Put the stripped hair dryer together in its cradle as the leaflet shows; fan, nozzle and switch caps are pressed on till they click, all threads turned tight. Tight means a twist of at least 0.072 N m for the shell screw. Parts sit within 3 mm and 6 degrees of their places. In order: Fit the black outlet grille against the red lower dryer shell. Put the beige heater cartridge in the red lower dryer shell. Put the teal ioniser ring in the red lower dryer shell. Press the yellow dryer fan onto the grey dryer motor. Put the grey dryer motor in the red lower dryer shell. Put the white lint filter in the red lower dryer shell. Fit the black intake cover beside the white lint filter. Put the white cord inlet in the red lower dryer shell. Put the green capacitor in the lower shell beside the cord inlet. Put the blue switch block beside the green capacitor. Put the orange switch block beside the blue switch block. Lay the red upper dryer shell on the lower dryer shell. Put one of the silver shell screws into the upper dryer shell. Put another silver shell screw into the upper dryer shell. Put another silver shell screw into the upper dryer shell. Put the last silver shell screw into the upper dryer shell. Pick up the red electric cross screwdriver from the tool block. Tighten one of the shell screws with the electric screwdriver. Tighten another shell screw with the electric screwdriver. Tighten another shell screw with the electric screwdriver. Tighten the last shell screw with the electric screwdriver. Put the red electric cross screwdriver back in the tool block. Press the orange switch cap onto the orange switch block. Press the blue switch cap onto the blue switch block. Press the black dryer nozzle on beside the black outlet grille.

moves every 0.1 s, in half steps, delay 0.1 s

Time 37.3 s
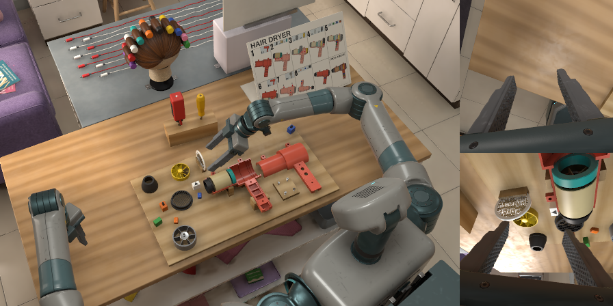C554 R488847494444583497505499400085e609795514 L395836402501600500554500584063e428780324

R445502511501532460500
R444504509498532458500
R444500509498532458500
R445502507496532459500
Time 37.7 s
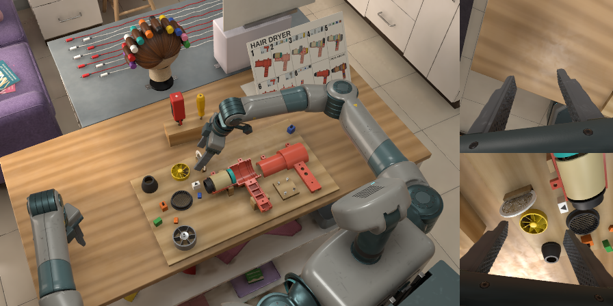C554 R479848496463593503488499401085e588788507 L395836402500600500554500584063e428780324

R445506507494532460503
R444512505492532460500
R446522504491530463500
R454534501491526467500
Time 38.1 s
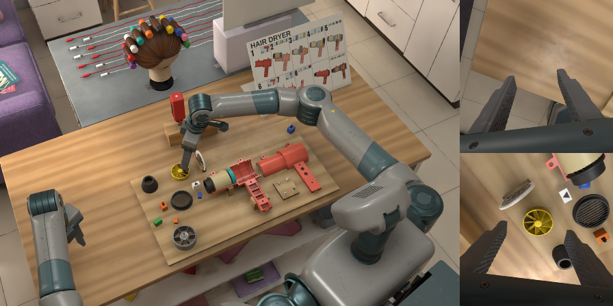C554 R470850497485599504472499404088e566784495 L395836402500600500554500584063e428780324

R462546501493522473500
R472554499494518477500
R483558500
R493552498499508492500
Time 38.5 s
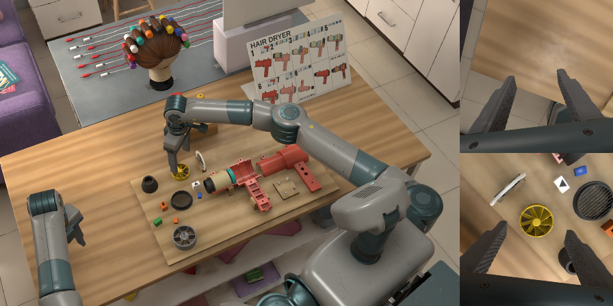C554 R464857497499600500462499408088e548788479 L395836402500600500554500584063e428780324

R500536500
hold
hold
hold
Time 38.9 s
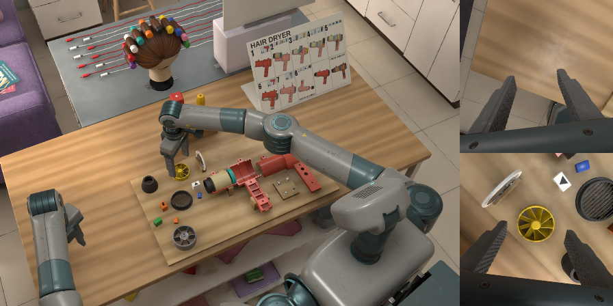C554 R463862498500600500460500408088e546790476 L395836402500600500554500584063e428780324

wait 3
R506498498
R508498499
R510498499
hold
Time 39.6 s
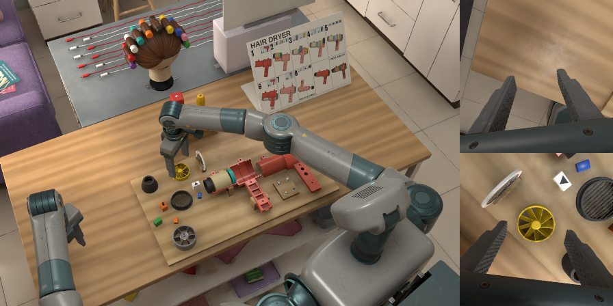C554 R463862498500600500460500408088e547790476 L395836402500600500554500584063e428780324

hold
hold
hold
R503514497
R503530497
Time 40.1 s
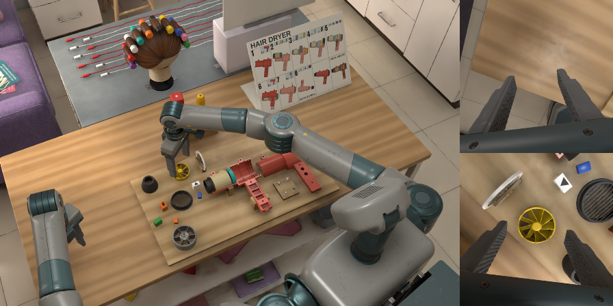C554 R464862498500600500460500408088e547790477 L395836402500600500554500584063e428780324

R503548497
R504556499
R504552499
R504542499
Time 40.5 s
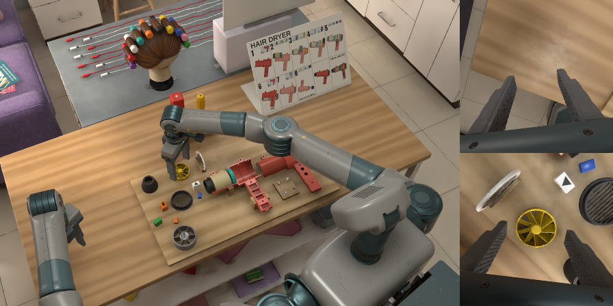C554 R464869498500600500460500408088e546795475 L395836402500600500554500584063e428780324

R504526499
hold
hold
hold
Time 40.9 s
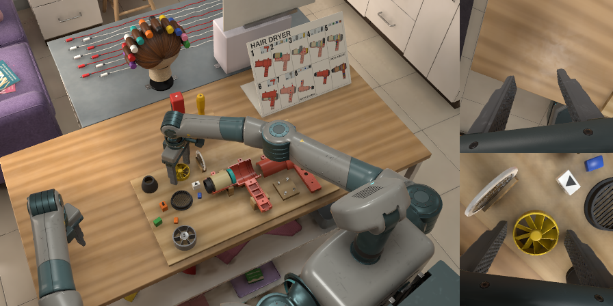C554 R463874498500600500460500408088e546797474 L395836402500600500554500584063e428780324

R506498498499500503460
R506498498499498503460
R506498500500500500460
R506498498500500500490
